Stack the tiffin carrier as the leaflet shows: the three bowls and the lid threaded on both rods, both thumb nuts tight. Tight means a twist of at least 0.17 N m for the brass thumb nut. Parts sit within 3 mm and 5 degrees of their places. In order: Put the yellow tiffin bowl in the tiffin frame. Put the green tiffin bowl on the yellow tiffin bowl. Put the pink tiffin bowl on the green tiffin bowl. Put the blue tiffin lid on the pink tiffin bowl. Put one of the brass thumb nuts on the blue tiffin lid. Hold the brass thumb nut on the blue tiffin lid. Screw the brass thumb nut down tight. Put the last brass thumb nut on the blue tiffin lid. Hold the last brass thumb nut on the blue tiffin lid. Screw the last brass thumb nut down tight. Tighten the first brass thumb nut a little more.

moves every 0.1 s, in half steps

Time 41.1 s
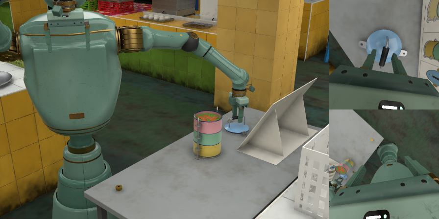C524 R422591571500600500402500480110e351548574 L585711696500600500536500407044e525615702

L498500500500500500460
L500498500500500500460
L500498500500500500484
hold
hold
L498474500500502500500
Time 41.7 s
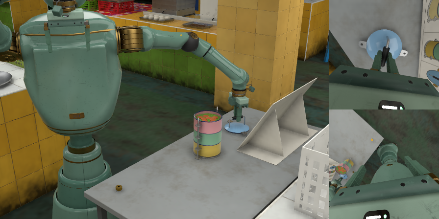C524 R422590571500600500402500480110e351548574 L585711696500600500536500407015e525615702

L496448499500504500500
L488424493500510502500
L483408481500516502500
L478404477500522500500
L475404475498526500500
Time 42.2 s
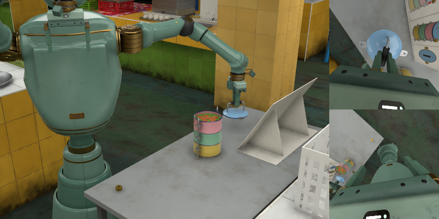C524 R422591570499600500402499480110e351548574 L581687692501600501521501402015e521599709

L473406474499528502500
L473406474499528502500
L475404473498528500500
L473406472499528502500
L467408467499530502500
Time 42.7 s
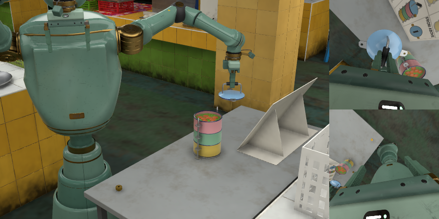C524 R422590571499600500402499480110e351548574 L573661685500600500494500400015e513584715

L461416460498530500500e474466510
L450434446498530500500e477472508
L439456437499532502500e483476504
L434480430500532502500e492484500
L431500426499528502500
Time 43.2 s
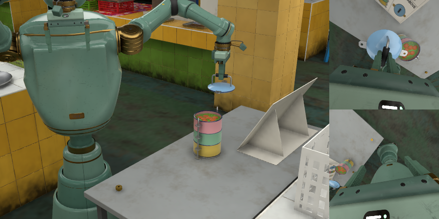C524 R422590571500600500402500480110e351548574 L558649668501600501465501406015e507576716

L430514424498528500500
L431524426498528500500
L434534430499528502500
L437540435499528502500
L448538447498522500500e532522480
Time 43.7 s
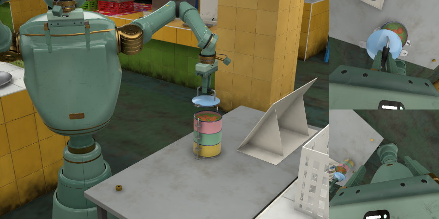C524 R422590571500600500402500480110e351548574 L541657650500600500443500418015e513577712

L464528461500516500500e527520483
L479514480
hold
L498498500498500500500
L500498500
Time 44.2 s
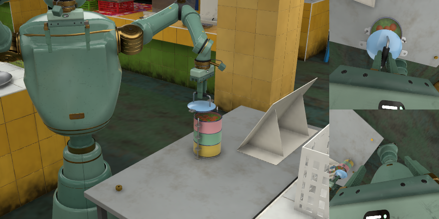C524 R422590571500600500402500480110e351548574 L536661645500600500438500422015e516580710

L502498500
L510502491
L519506485
L526510481
L528512479
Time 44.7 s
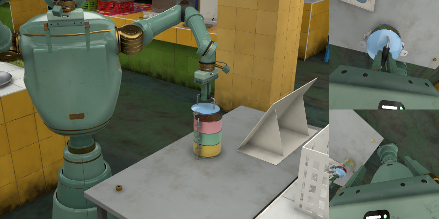C524 R422591570500600500402500480110e351548574 L541662642500600500438500422015e520581707

L519514485
L509516494
L502518500
L499516502
L498516500
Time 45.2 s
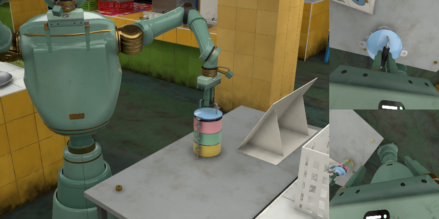C524 R422590571500600500402500480110e351548574 L543668640500600500438500422015e523584704

L500514500
L500508500
hold
hold
L498502500500500500529
hold
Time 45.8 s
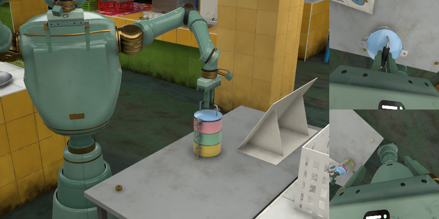C524 R422590571500600500402500480110e351548574 L543669640500600500438500422015e524584703

hold
L500498500
L500486502
L499464506500496500500e487492515
L496452528500474500500e470480530
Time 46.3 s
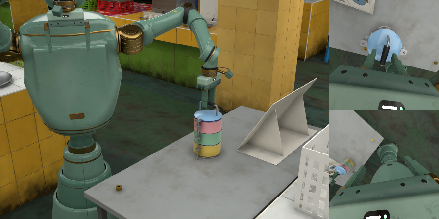C524 R422590570500600500402500480110e351548574 L543666641500600500439500421044e523583705

L492454560500442500500e445462546
L489468583500422500500e430454550
L488484594500412500500e423456547
L488508587500410502500e439468535
L490536570500410502500e465484519
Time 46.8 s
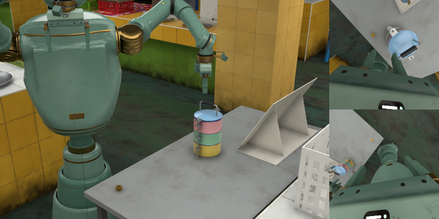C524 R422590571500600500402500480110e351548574 L540660662500600499506499400044e505573717

L494562551502408500500e493498504
L497580532502410500500e518514491
L497592523500410500500e534524486
L497594521500412500500e538532487
L495594524502410500500e538542487
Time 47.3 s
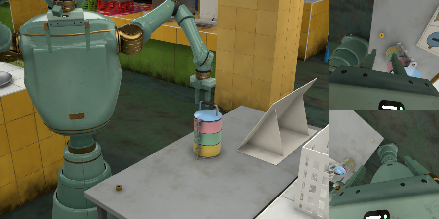C524 R422590570500600500402500480110e351548574 L539680671500600499576500435044e510578715

L495592524502412500500e534548488
L496592519500416500500e530554489
L498594519500420500500e530562487
L497586515502440500500e524560488
L499566506501468498500
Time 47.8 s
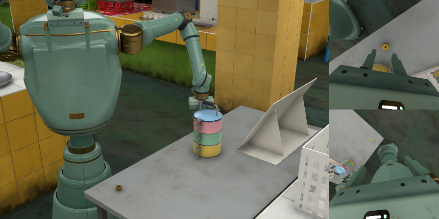C524 R422590571500600500402500480110e351548574 L538709677499600500599501513044e518594712

L500540502500488498500
L498516500
hold
hold
hold
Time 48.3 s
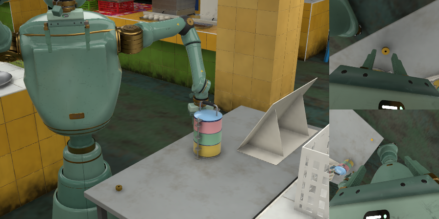C524 R422590571500600500402500480110e351548574 L538714677500600500598500518044e520598710

L505510503
L507520504
L506522501
L504520499502498500500
L507518502e533494459
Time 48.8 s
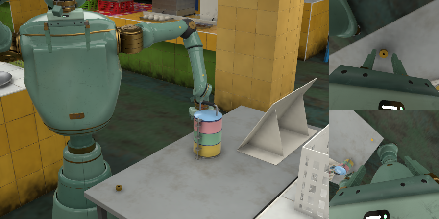C524 R422590571500600500402500480110e351548574 L540720677500600500598500519044e523601708

L502516501e549480432
L496512499e535488448
hold
hold
hold
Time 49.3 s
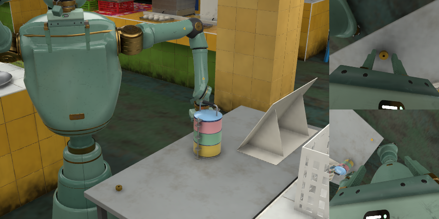C524 R422590571500600500402500480110e351549574 L540722677500600501598500519044e530598698

L500500502500500500460
L500500500500500500460
L500498500500500500468
hold
hold
L498500500
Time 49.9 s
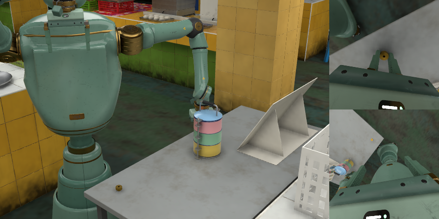C524 R422590571500600500402500480110e351549574 L540722678500600501598500519024e530598698

hold
hold
L500476500498498500500
L500450500498494500500
L498426500500480500500e468446539
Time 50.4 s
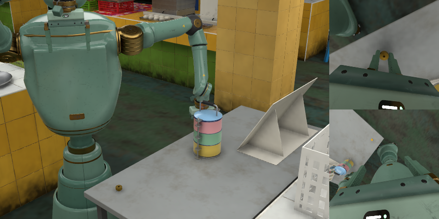C524 R422591570500600500402500480110e351549574 L540718677500600500598500520024e528594700

L498408500500464500500e456436546
L498400500500452500500e452430538
L500400500500446500500e451430528
L500400500500446502500e453430520
L500400498499444502500e453430511
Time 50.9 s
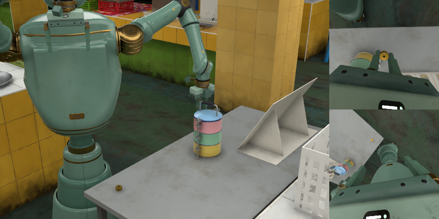C524 R422590570500600500402500480110e351548574 L540690677500600501579499561024e515575710

L503400495498440500500e455430503
L511408485500438500500e465438490
L532432461500436500500
L551462438498436500500
L562488425498438500500
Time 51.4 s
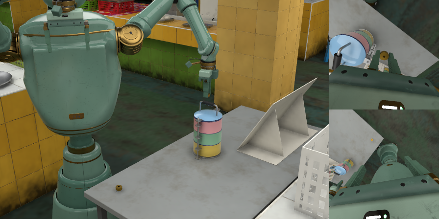C524 R421590571500600500402500480110e351548574 L546669669500600500531500595024e511561703

L560504426500444500500
L551510438500454500500
L536510454500468498500
L519506477498482499500
hold
